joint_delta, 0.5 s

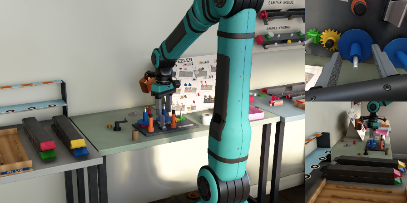R joints -14 -7 130 0 57 -26, 507 111 60, 0 0 -100, -64 77 0, 53. Camera -1042 405 568, 95 -15 -28, -16 -99 -1

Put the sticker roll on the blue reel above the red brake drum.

R504489488500523496504
